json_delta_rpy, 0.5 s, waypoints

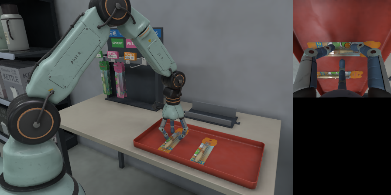R 425 -190 32, 1 -1 -100, 87 -50 1, 49, tips 0 -30 147, 29 17 146, -29 17 146. Base. Camera -281 -535 493, 78 53 -34, 55 -83 -3

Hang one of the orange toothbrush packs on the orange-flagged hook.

{"arm": {"position": {"x": 0.1, "y": 0.0, "z": -10.6}, "rotation": {"roll": -0.1, "pitch": -0.1, "yaw": 0.0}, "grip": 0.23, "thumb": {"thumb_x": 0.0, "thumb_y": 11.6, "thumb_z": 0.0}, "index": {"index_x": -6.4, "index_y": -4.3, "index_z": 0.0}, "middle": {"middle_x": 7.4, "middle_y": -4.6, "middle_z": 0.0}}}
